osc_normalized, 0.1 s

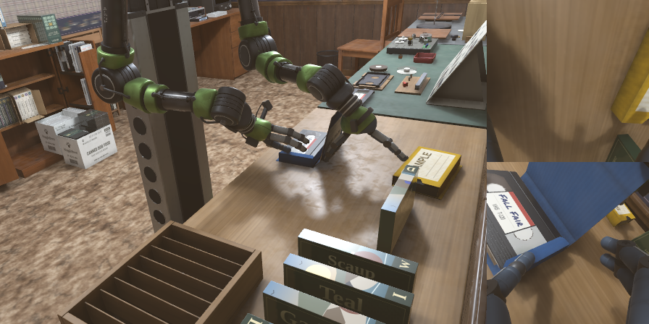R 409 -34 68, 66 53 -53, 75 -43 51, 80, tips 0 -50 145, 12 48 147, -12 48 147. L 580 38 29, 18 2 -98, 98 7 19, 126, tips 0 103 127, 12 -103 129, -12 -101 130. Base. Camera 880 -881 541, -54 70 -47, 81 57 -8

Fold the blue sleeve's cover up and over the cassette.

[0.000, 0.000, 0.000, 0.000, 0.000, 0.000, -0.41, 0.000, 0.000, 0.000, 0.000, 0.000, 0.000, 0.000, 0.000, 0.000, -0.026, -0.001, 0.010, 0.000, 0.000, 0.000, -1.00, 0.000, 0.000, 0.000, 0.000, 0.000, 0.000, 0.000, 0.000, 0.000, 0.000, 0.000, 0.000]
